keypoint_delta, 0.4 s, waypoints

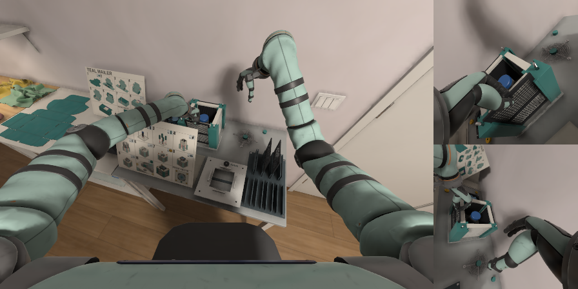R 106 333 497, 1 100 0, -40 0 92, 64, tips 13 1 104, 18 77 106, 4 78 105. L -100 528 534, 5 100 -5, -34 -3 -94, 0, tips 13 -35 104, 16 -49 107, 4 -48 104. Base. Head 0 52. Camera 707, 0 79 61, 100 0 0

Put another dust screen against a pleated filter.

R500500500502500496498500504t500500500i500500500m500500500 L500500500496499488504500512t501500500i498482502m501488503 B500500500 E500499
